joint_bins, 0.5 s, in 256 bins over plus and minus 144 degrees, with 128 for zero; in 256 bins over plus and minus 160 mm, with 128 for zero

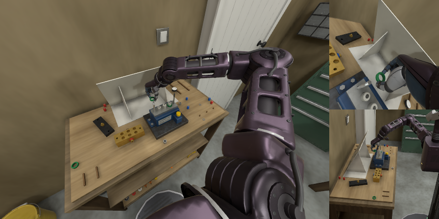R joints 120 63 -122 115 77 -49 39, 504 -213 180, 0 1 -100, 95 32 0, 13, tips 13 22 104, 13 57 105, 5 38 54, -8 35 48, -18 34 44. Torso joints 659. Base. Head -32 47. Camera 119 -45 540, 58 -36 -73, -53 -85 0

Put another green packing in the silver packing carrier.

129 138 128 133 128 126 122 0 128 128 128 128 128 128 128 128 128 128 128 128 128 128 128 128 128 128 128 128 128
